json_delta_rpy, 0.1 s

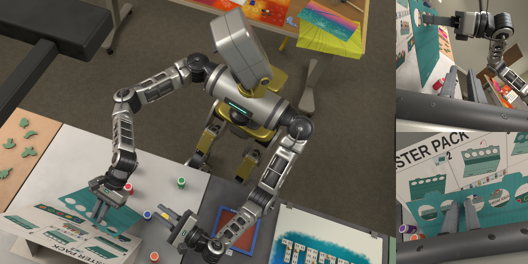R 689 -155 212, 78 4 -63, 5 -100 0, 12. L 559 -10 211, 0 -100 0, -85 0 53, 20. Base. Camera 781 193 1240, -45 -23 -86, -57 82 8

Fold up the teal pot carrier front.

{"right": {"position": {"x": -9.5, "y": 2.6, "z": 18.8}, "rotation": {"roll": 0.1, "pitch": -1.1, "yaw": -0.4}, "grip": 0.07}}
